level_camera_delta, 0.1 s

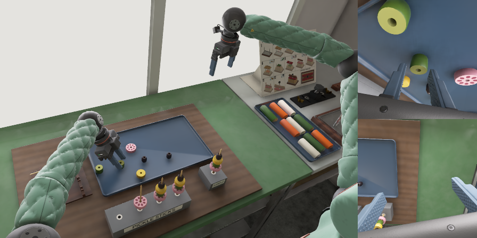R 253 612 1001, 0 100 0, 73 0 69, 110. L -122 886 689, 49 87 -7, 14 0 99, 37. Base. Camera 1809, 8 67 73, 99 -12 0

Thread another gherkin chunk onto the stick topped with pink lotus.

R500500500 L500511500500500500499 B500500500
